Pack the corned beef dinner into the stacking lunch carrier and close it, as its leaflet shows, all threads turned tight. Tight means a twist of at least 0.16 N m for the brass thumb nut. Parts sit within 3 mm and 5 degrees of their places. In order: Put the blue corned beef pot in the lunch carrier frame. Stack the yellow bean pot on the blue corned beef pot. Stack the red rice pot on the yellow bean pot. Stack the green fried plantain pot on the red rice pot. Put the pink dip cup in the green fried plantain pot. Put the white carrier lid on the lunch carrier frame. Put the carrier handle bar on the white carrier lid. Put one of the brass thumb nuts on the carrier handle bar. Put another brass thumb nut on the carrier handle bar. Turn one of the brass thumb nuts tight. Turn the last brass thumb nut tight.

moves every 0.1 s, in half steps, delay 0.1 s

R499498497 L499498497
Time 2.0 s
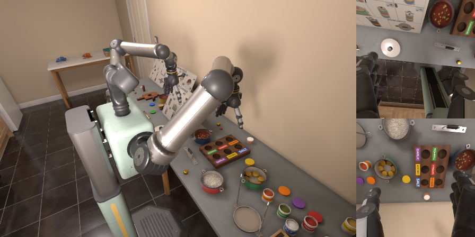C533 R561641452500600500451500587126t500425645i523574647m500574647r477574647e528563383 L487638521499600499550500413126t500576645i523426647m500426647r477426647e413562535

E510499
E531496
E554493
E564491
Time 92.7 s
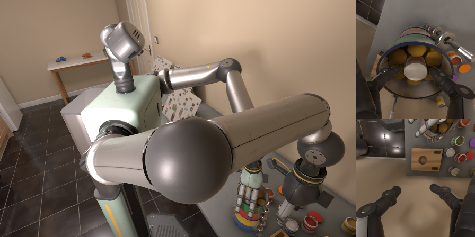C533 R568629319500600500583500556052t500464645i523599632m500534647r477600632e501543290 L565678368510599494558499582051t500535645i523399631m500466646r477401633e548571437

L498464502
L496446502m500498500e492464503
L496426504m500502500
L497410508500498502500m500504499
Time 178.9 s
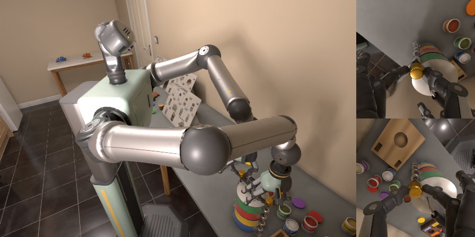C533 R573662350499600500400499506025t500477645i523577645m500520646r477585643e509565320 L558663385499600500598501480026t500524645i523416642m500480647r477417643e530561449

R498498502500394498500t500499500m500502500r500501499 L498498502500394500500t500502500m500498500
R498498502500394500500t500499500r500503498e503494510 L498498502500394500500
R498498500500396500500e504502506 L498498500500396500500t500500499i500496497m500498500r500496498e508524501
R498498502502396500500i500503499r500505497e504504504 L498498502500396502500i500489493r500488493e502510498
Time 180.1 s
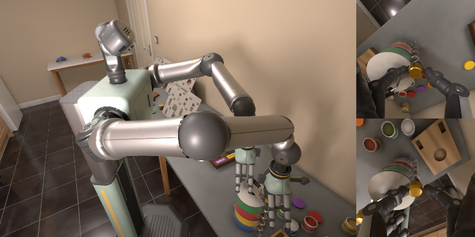C533 R573662350499600500494500400029t500476645i523597634m500523646r477594636e509561322 L558663385500600500520500598029t500524644i523399631m500478647r477406636e533569451

R498498502500502500500t500503499m500495499r500507494 Lt500496501
R498498502500506500500t500513496i500501499m500481493r500501499 L498498504500506500500t500500501m500502499
R498498502500512500500t500522491i500496503m500469485r500494505 L498498504500512500500t500494498i500499499m500510496r500499499
R498498502498536500500t500520492i500494505m500473487r500494505 L498498502498536500500t500491496i500503503m500516494r500506505
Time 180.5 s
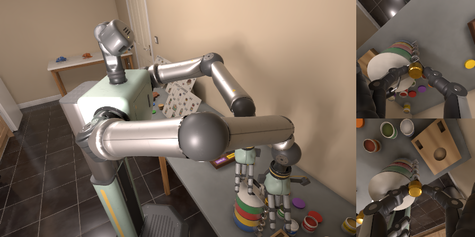C533 R573662350499600500491500400022t500478644i523601631m500518645r477601631e509561322 L558663385500600500523500597025t500523645i523399631m500480647r477398630e533568451

R498496502498572500500t500520492i500494505m500474488r500494505 L498498502498572500500t500490496i500507505m500517494
R498496502500594500500t500518493i500494505m500476489r500494505 L498498504500594498500t500489496i500508506m500517494r500506505e487472487
R498498502500604500500i500493505m500477490r500493505 L498498504500604498500t500489496i500506505m500518493r500506505
R498498502498604500500t500516494m500478491 L498498504500604498500t500488496i500507504m500519493r500507505
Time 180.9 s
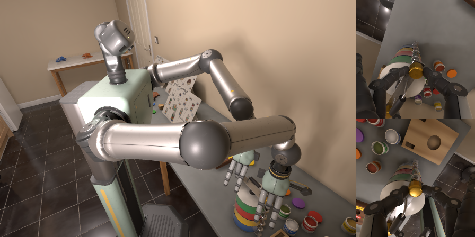C533 R573662350499600501431500427021t500479644i523593638m500517645r477592638e509566320 L558663385500600500578500562021t500521644i523407637m500482646r477405636e531563450

R498498502498606500500t500515494m500479491 L498498504500604500500i500507504r500507505
R498498500498604500500t500515495i500496502m500480492e504508502 L498498504500604500500i500506504
R498498500500604500500t500514495i500496502e504498506 L498498504500604498500i500507504m500518493r500504503
R498496500500604500500i500495503m500481492e504500506 L498498504500604498500e489486489
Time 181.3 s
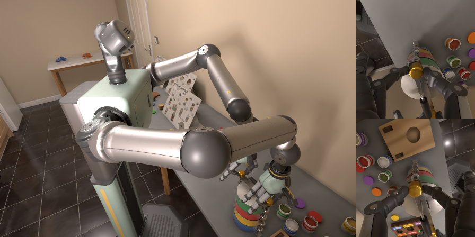C533 R573662350500600500401500488021t500480644i523587641m500518646r477586642e509568319 L558663385499600500600501498021t500521644i523414641m500482646r477411640e529559448

R498498500500606502500t500513496i500495503m500481493e506504506 L498498502500606500500t500490497i500503501m500517494r500501500e496498496
R498498500498582502500t500512496m500482493e505498510 L498498502500582500500i500502501m500516494r500499499
R498498500498538500500 L498498504498538500500i500503501r500499499
Rt500511496m500483493 Lr500503501
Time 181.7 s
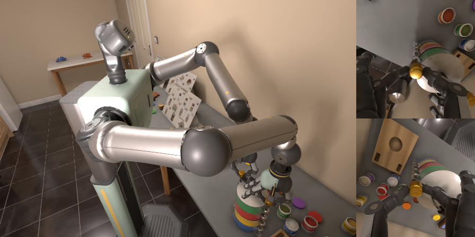C533 R573662350499600500414499552021t500480644i523582644m500518646r477585642e509568319 L558663385500600500577500437021t500521644i523419644m500482646r477413641e527556446

Rt500510497m500484494 L498498502t500490497i500503501m500515495r500504502
Rt500509497m500485495 Lt500491497m500514495r500505502
R496498500500496500500t500505499m500492498r500502499 L498498502500494500500t500495499m500507498r500500501
R496498500500488500500t500501500m500499500r500501500 L498498502500488500500t500501500i500499500m500501500r500497499
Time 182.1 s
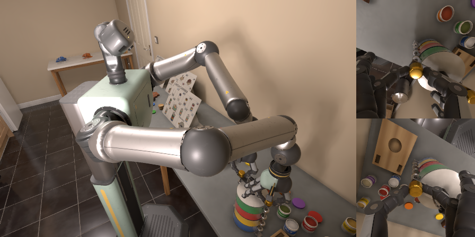C533 R573662350500600500415499552022t500480645i523582644m500519646r477585642e509568319 L558663385499600500578500437022t500522645i523422645m500482646r477416643e527556447

R498498500500462500500t500499500m500501500 L498498502500464500500m500499500
R498498502500426500500 L498498502500428500500t500501500r500498498
R498498504500402498500t500499499m500500499 L498498502500402500500t500501500
R498498504500396498500t500499499i500501499m500500499r500502499e501474518 L498498502500396500500t500501500m500500499
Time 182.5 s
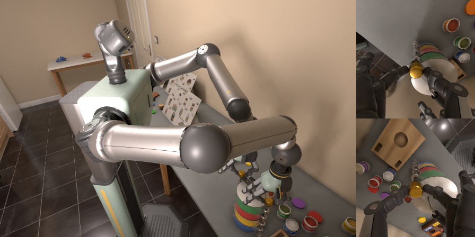C533 R573662349500600500400500507025t500478645i523582644m500521646r477585643e509565320 L558663385500600500598500480025t500523645i523421645m500480646r477416643e530560449

R496498502500394500500t500499500i500503499m500501500r500503498e503486514 L498498504500394500500t500502500m500499500r500497498
R496498502500396500500t500499500 L498498504500398500500t500501500m500499500
R498498502500394500500e504504504 L498500502500396502500t500500499
R498496502500396498500i500500499e504508502 L498500500500396502500t500499500e508526499
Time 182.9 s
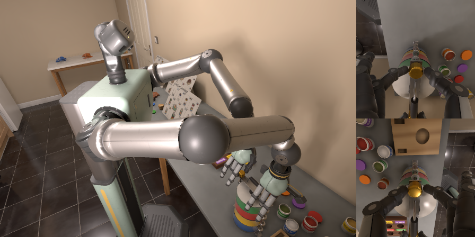C533 R573662349500600500426500432027t500477645i523585642m500521646r477587641e509562322 L558663385500600500583501556027t500524645i523421645m500479646r477417644e533566451

R496500502502396500500i500502498e504506502 L498498502500396500500i500489494m500499500r500490493e502514496
R498498502502394500500e504502506 L498498502500396500500i500487493e498504494
R498496502500418498500i500502499e506506504 L498498504500418502500t500501500i500487492m500498500r500490493
R498496502500462498500t500501500i500503498 L498498504500462500500i500489492r500485489
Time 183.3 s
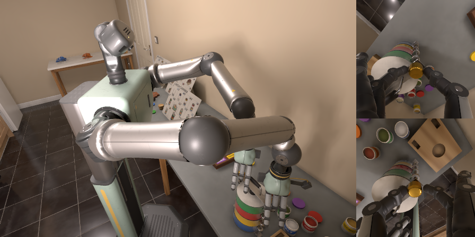C533 R573662349500600500484500401028t500476645i523583644m500522646r477587641e509563321 L558663385500600500530500595028t500524645i523411640m500479646r477413641e533568451

Ri500504498 Li500491493
Ri500503498 L496498502500500500500i500492494r500490492
L496498502i500494495
Rt500499500i500518486m500497500r500515488 Lt500497500m500503500r500496496
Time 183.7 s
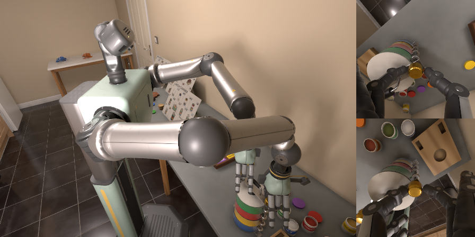C533 R573662349500600501494501400028t500476645i523585642m500522646r477587641e509563321 L558663385500600500520500598030t500525645i523398630m500477646r477401633e533568451

R496498502498502500500t500503499i500517487m500495499r500514489 L496498502500502500500t500497499m500505499r500496497
R496498502498506500500t500512496i500509493m500482493r500508494 L496498502500506500500t500486496i500501501m500520493r500498499
R498498504500512500500t500522491i500496503m500470485r500496503 L498498504500512500500t500498500i500498498m500501500r500497497
R498498502500536500500t500523491m500470485 L498498504500534500500t500496499m500506499r500499499e494490494
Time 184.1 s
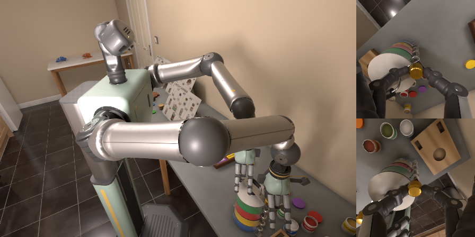C533 R573662349500600500490500400022t500478644i523599632m500517645r477599632e509563321 L558663385500600500524500597022t500522644i523400632m500482645r477399631e533568451

R496498502500572500500i500494505r500494505 L498498504500572500500t500487496i500501500m500519493r500501501
R496498504500596500500t500521492i500493504m500472487r500493505 L498498502500596498500t500480492i500504503m500530486r500504503
R498498502500604502500t500520492i500493504m500473487r500493504 L498500502498604498500t500482493i500506504m500527488r500506505e487472489
R498498502500604502500t500519493i500493504m500474488r500495503e506516502 L498500504498604500500t500483494i500505503m500524490r500507505
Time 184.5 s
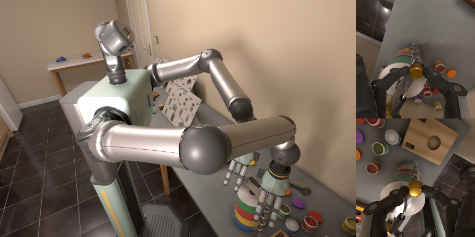C533 R573662350500600501431500427020t500479644i523589639m500517645r477589640e509568319 L558663385500600500578500563020t500521644i523407637m500483646r477404635e531562449

R498498502498606500500t500518493i500493504m500475489r500495503e504506504 L498498504500606500500t500485495i500502502m500520492r500507505
R498498502498606500500i500493504m500476489r500494503e504504504 L498500502500606498500t500487495m500518493r500506504
R498498502500604500500t500517494i500493503m500476490e506504506 L498500502500604498500t500488496i500499499m500516494r500506504e491488489
R498498502500604500500t500516494i500495502m500477490r500496502e506502506 L498500502500604500500t500489497m500515495r500505503e498500494
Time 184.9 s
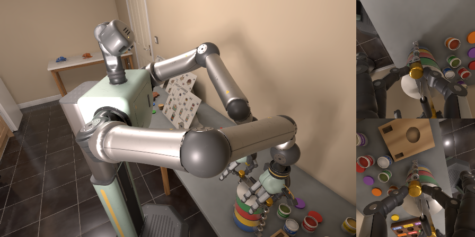C533 R573662350500600500400500499021t500479644i523581644m500517645r477582643e509568318 L558663385500600500599500487021t500521645i523411640m500483646r477411640e528556447

R498498502498604500500r500496502e506502506 L500500502500604500500t500490497i500502501m500514495r500504502e498502496
R498498502498582500500t500515495m500478491r500496502 L498500502500582498500i500504502m500513496e500504496
R498498502500540500500m500479491 L498498502500538498500t500491497i500504503m500512496r500503502
Rt500514495 Lt500492497i500505502m500511496r500504502
